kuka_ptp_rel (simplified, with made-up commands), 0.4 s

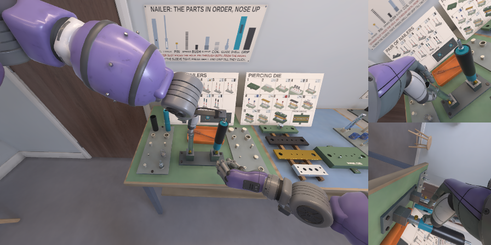R joints 85 70 -99 127 -108 -8 86, 434 -89 886, 86 37 -34, -40 92 0, 12, tips 15 28 124, 15 66 125, 6 43 74, -10 40 66. L joints 146 27 -121 121 63 -66 102, 493 43 977, 1 1 -100, -100 -1 -1, 21, tips 14 -29 124, 24 -65 125, 6 -65 125, -10 -40 66. Torso joints 408. Base. Head 10 42. Camera 177 15 1295, 73 13 -67, 17 -99 0

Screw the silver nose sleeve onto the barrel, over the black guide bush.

R: PTP_REL {A1 -0.30, A2 -0.09, A3 0.33, A4 -0.01, A5 0.39, A6 0.15, A7 -0.43}
R: GRIP(12.1)
L: PTP_REL {A1 -4.22, A2 -13.53, A3 3.94, A4 -15.27, A5 19.03, A6 -23.62, A7 33.76}
L: GRIP(21.5)
